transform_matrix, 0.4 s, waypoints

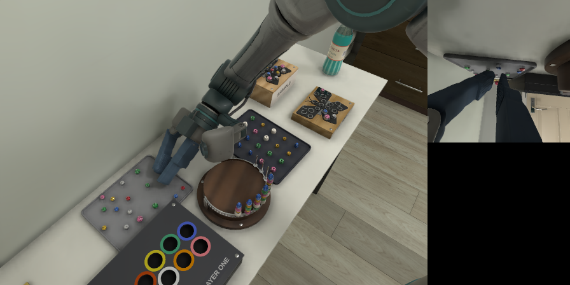R 638 -117 35, 29 81 -51, -90 42 15, 10. Base. Camera 410 145 565, 25 -58 -78, -92 -39 0
matrix: -0.330 -0.897 0.292 0.638 -0.414 0.416 0.810 -0.117 -0.848 0.146 -0.509 0.035; gripper: 0.010
base: 0.000 0.000 0.000

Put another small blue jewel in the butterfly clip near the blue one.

matrix: -0.330 -0.897 0.294 0.638 -0.414 0.417 0.809 -0.117 -0.848 0.145 -0.509 0.023
